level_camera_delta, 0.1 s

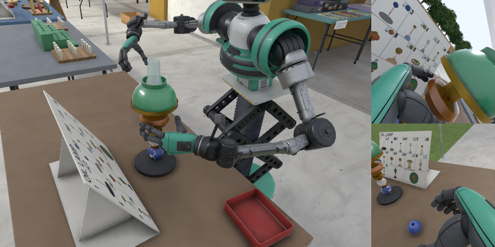R -184 414 1077, 50 72 -49, -70 0 -71, 72, tips 15 3 124, 21 90 125, 4 90 125, -12 91 122, -27 92 108. L -53 437 667, -50 0 87, 87 0 50, 96, tips 15 11 123, 23 -105 124, 6 -105 125, -10 -41 66, -21 -39 59. Base. Camera 618, 3 55 84, 100 -5 0

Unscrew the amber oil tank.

R500500500500500500501t500500500i500500500m500499500r500500500l500500500 L488498502500537500500t499500500r500500500l500500500
